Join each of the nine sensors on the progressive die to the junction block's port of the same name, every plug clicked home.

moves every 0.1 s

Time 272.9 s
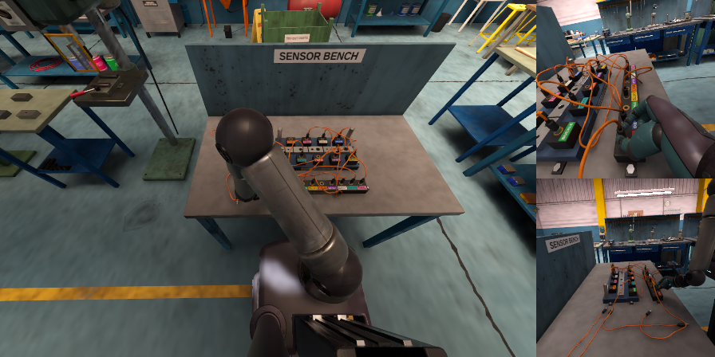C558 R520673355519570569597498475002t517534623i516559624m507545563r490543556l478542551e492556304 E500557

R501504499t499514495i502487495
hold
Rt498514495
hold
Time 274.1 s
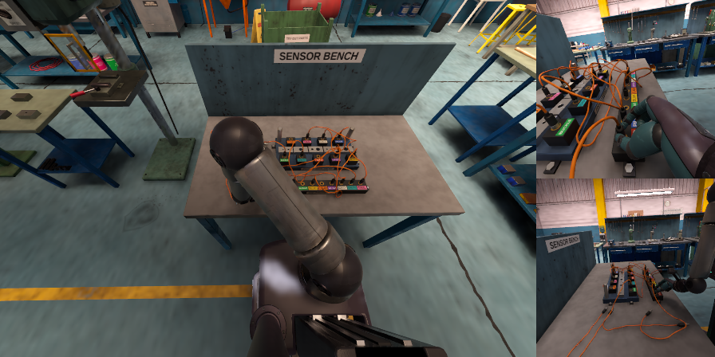C558 R519676355528569567596486475001t519536623i518559625m507545563r490543556l478542551e488561306 E500557

hold
hold
hold
R501503500500500504500
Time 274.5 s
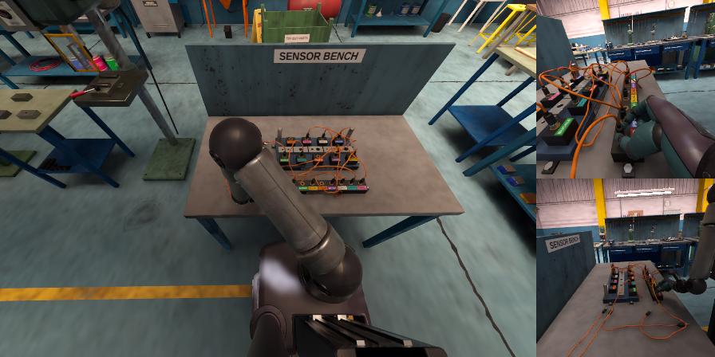C558 R519676355528569567596485475001t520536623i518559625m507545563r490543556l478542551e487562307 E500557

R502500500501500508500
R502499499502500510500t497522491i502476489
R502498499502500509500
R501498499501500507500
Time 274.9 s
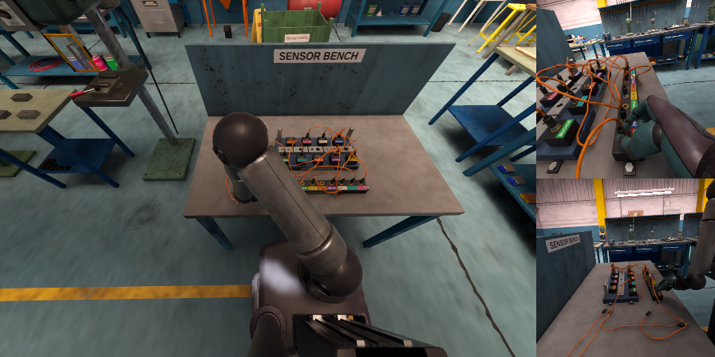C558 R519675355522570568597494475001t517536623i516559624m507545563r490543556l478542551e490559305 E500557

hold
hold
hold
Rt501518493i503482492
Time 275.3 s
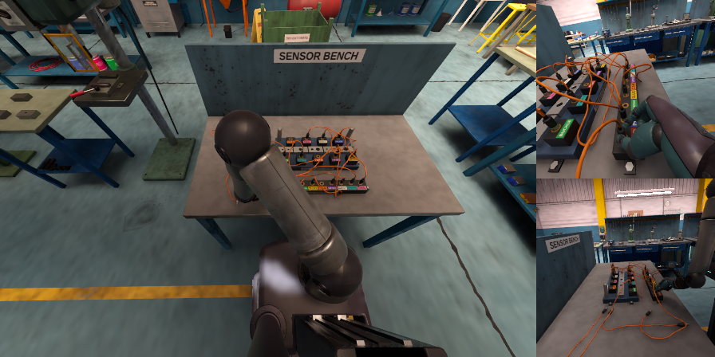C558 R519675355520571568597497475001t516536623i516559624m507545563r490543556l478542551e491557305 E500557

Rt500506498i501494498
Rt500499500i500501500
Rt500497500i500503500
hold
hold
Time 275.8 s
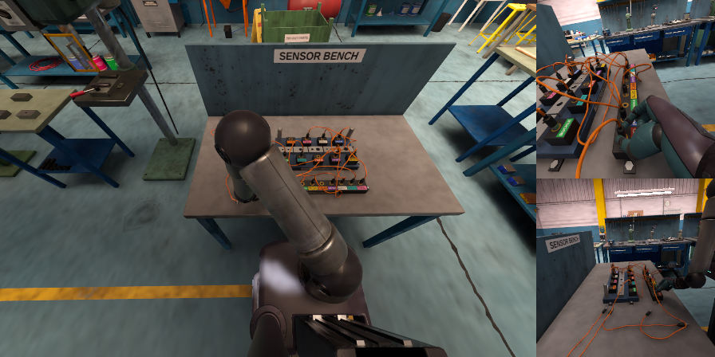C558 R519675355520571568597497475005t516533623i516563625m507545563r490543556l478542551e491557305 E500557

R501498498
R499491493
R498483489500499500500
R496475487497496501500
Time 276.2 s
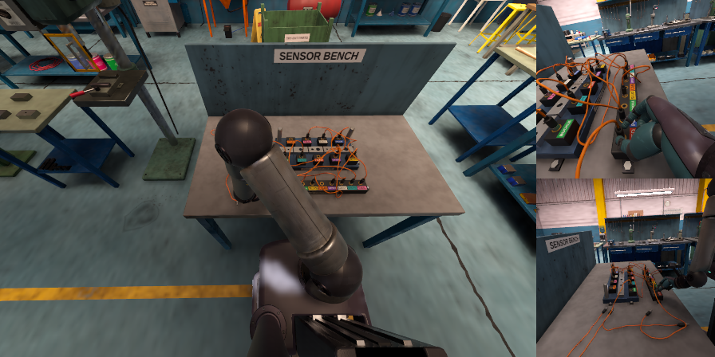C558 R519674354520571568597497475006t516533623i516563624m507545563r490543556l478542551e492555303 E500557

R496470489493493502500t500497501m500499505r500498504l500499504
R496468494488490502500t499497501i499501501m499500506l500499503
R497467498485488503500t499497501m499499505r500498507l501498506
R497468501483486502500l500500503
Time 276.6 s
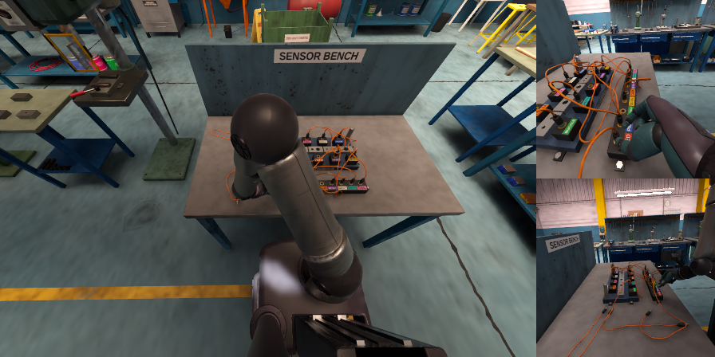C558 R516663350511579561599497485009t516530624i515564625m506544568r490541560l478540554e503544297 E500557

R496468504482486502500i500501500m500500502r500500504l500500503
R493469506482485501500t500499500m500500502r500500502l500500502
R491470509482485500500m500500502r500500502
R487473511482485499500m500500502r500500502
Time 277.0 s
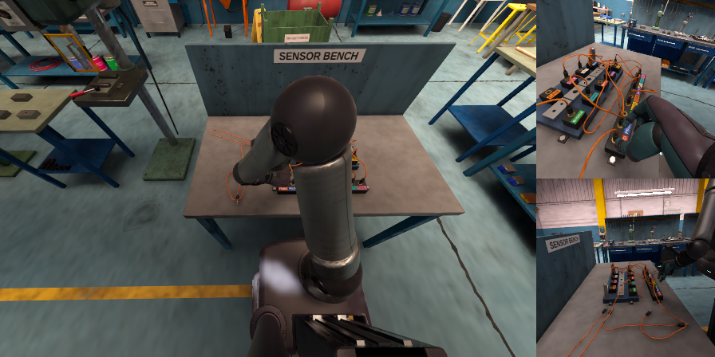C558 R514653352501590544600498503010t515529624i515566625m506543570r490540564l478540558e516535290 E500557

R484477514482485499500i500499500m500500502l500500501
R480482516482485498500m500500502
R478487518482485497500m500500502
R476491518482485496500m500500502l501499501e495506514
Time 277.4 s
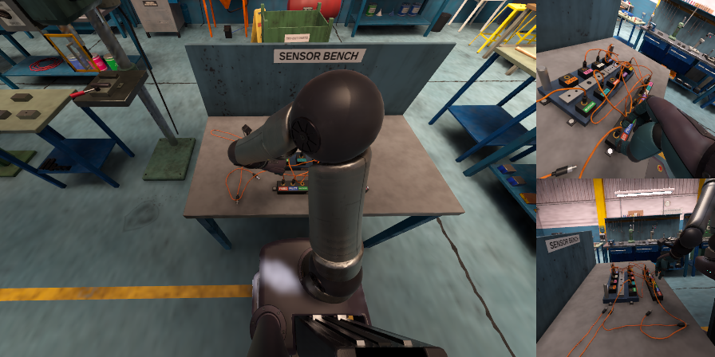C558 R508647356497596527598498518010t515529624i515565625m506543572r490541566l478540559e521534290 E500557

R475494518482485496500
R475497518482485495500
R475500519483485494500
R475503519483485493500
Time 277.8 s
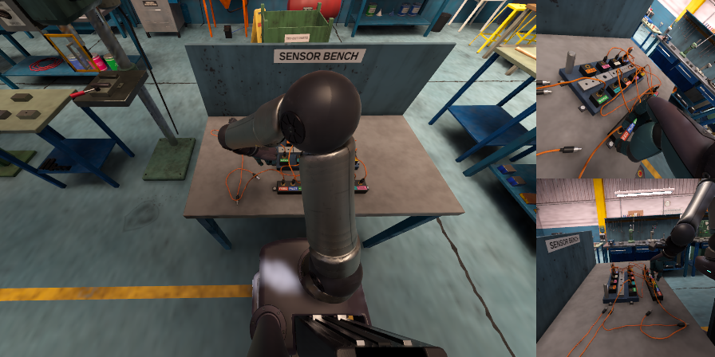C558 R498646362501600503593498537010t515529624i515565625m506543574r490540566l479539560e518538297 E500557

R475506518484485493500
R476511517484485492500
R477515515485485492500
R479519514485485491500
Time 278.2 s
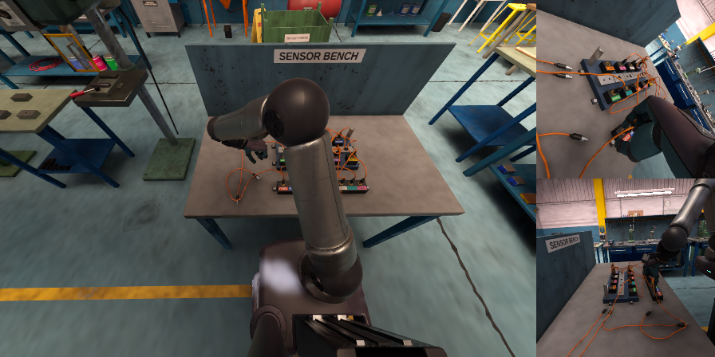C558 R490649367511598485585499553010t515529624i515565625m506543574r490540566l479539560e512546307 E500557

R481522512486485490500
R484525510486485489500
R487528508486485489500
R490529506487485488500
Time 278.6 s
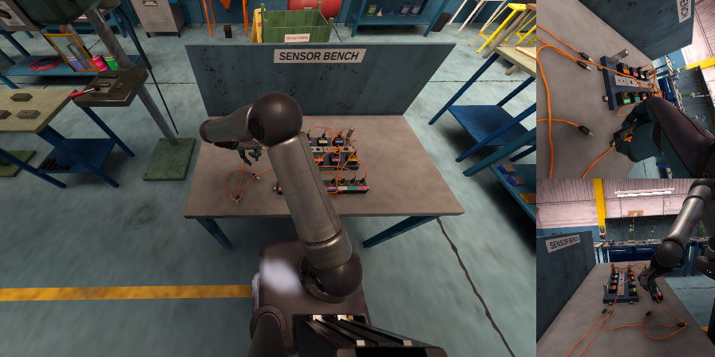C558 R485657371527592471574499567010t515529624i515565625m506543574r490540566l479539560e505557315 E500557

R491530504488485488500e474536515
R492530503489486487500
R493529503490486487500
R494527502491487488500
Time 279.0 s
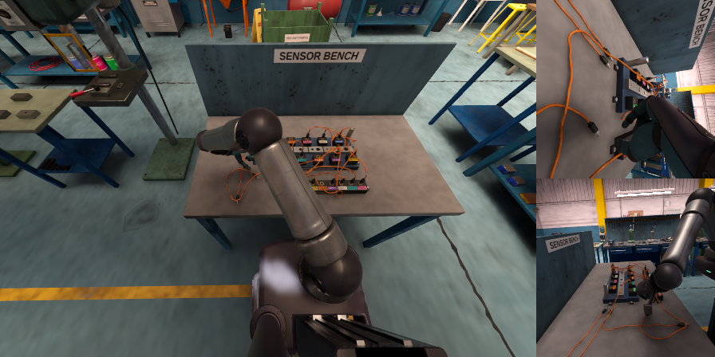C558 R483666372546582465562499579010t515529624i515565625m506543574r490540566l479539560e497569320 E500557

R495524502492488489500
R496523501493490491500
R497523501495492492500
R498523500497495495500
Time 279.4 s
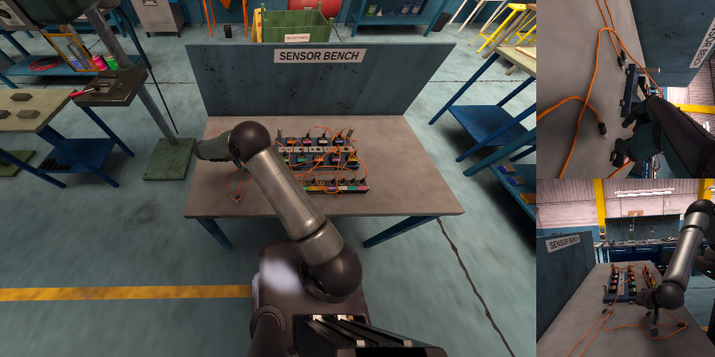C558 R481674373559573465551500586010t515529624i515565625m506543574r490540566l479539560e491578322 E500557

R500520500
R501513499
hold
hold
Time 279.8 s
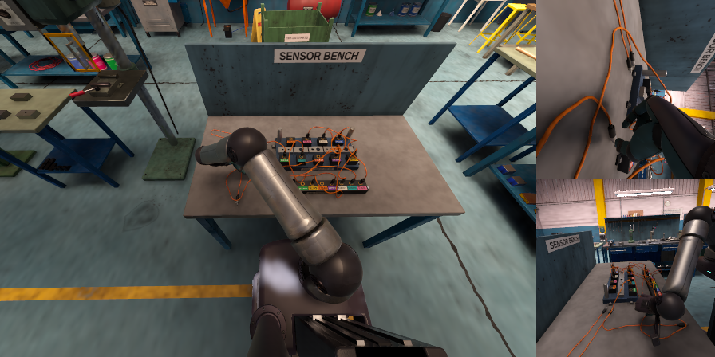C558 R481680373562571465549500587010t515529624i515565625m506543574r490540566l479539560e490583323 E500557

hold
hold
R505500500500504500500
R509501500500508501500
R512505500500512501500
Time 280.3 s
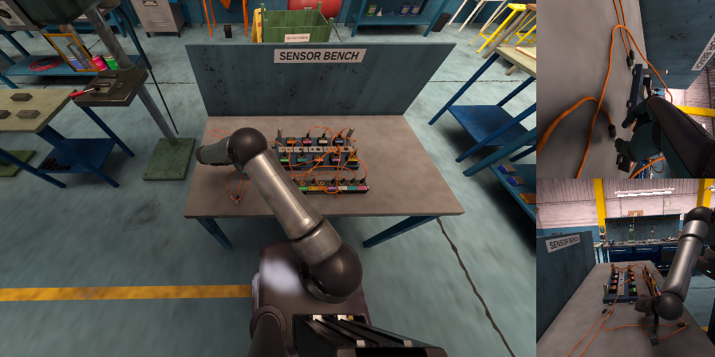C558 R482680374560571463552500585010t515529624i515565625m506543574r490540566l479539560e490584324 E500557

R512508499501515501500
R509512499501514501500
R506513498501512500500
R503512498500507500500e497515503
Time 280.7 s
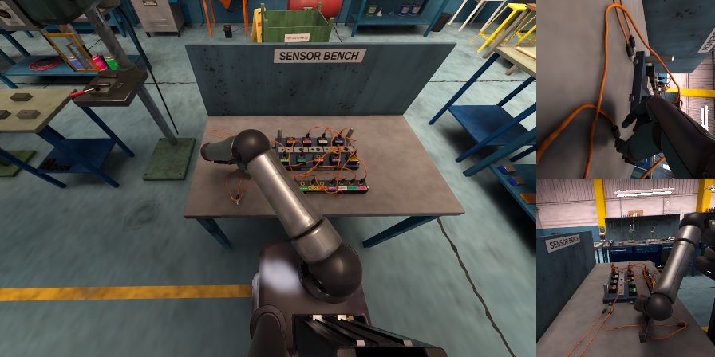C558 R484683373554572456564500577010t515529624i515565625m506543574r490540566l479539560e492589327 E500557

R502510498500504500500
hold
R502503499
hold
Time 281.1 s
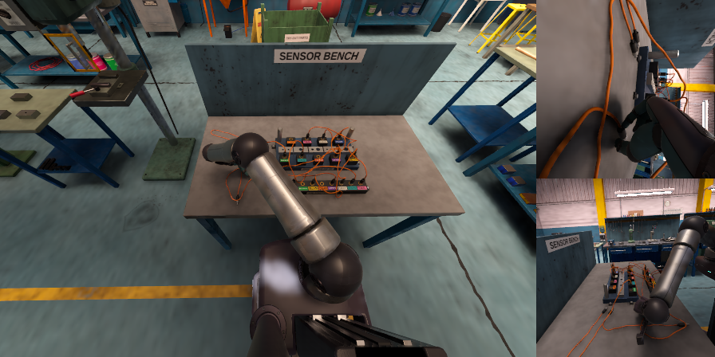C558 R485687373551572453568500574010t515529624i515565625m506543574r490540566l479539560e491591327 E500557

hold
hold
Rt500505500i500495500
hold
Rt500505500i500494500
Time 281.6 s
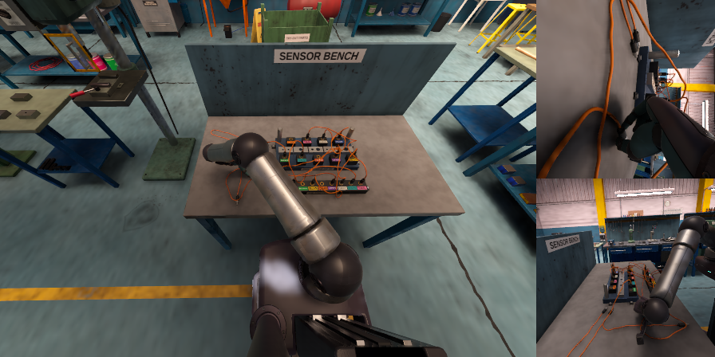C558 R485687373551572453568500574005t515532624i515562626m506543574r490540566l479539560e491591328 E500557

Rt500505500i501494500
Rt500501500i500498500
Rt501506498i501492497r500500499l500500499
Rt501512496i502487495m500500497r500500497l500500497
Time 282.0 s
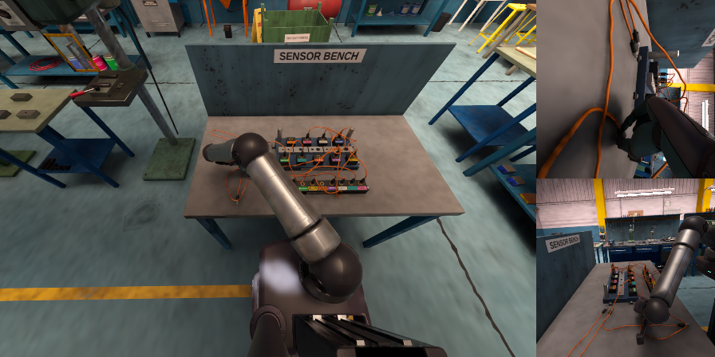C558 R485687373551572453568500574003t515533625i516559626m506543574r490540565l479539559e491591328 E500557

Rt501510497i502490497l501500497
Rt501507498i501493498m500500497r500500497
Rm500500497r500500497l501501497
Rm500500497
